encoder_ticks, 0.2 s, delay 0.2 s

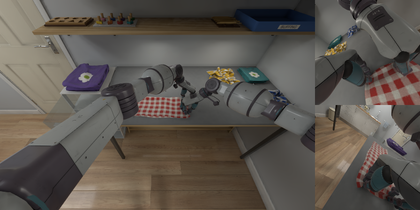R joints 72 48 -74 84 104 -56 -66, 689 -199 822, 1 4 -100, 7 100 4, 0, tips 22 46 154, 30 60 154, 10 60 154. L joints 84 -5 -80 34 99 -59 -62, 808 -212 821, -2 5 -100, -2 100 5, 0, tips 23 -49 154, 31 -66 156, 5 -62 153. Torso joints 523. Base. Head 0 49. Camera 159 0 1495, 66 0 -75, 0 -100 0
2866,2590,1212,2999,3236,1407,1300,0,22,46,154,30,60,154,10,60,154,3001,1993,1137,2430,3169,1382,1345,0,23,-49,154,31,-66,156,5,-62,153,523,0,0,2048,2048,2603

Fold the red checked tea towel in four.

2868,2596,1215,3012,3235,1405,1312,0,26,89,134,28,36,142,7,48,147,3007,2007,1135,2459,3161,1378,1365,0,26,-89,134,28,-38,142,7,-51,147,523,0,0,2048,2046,2603
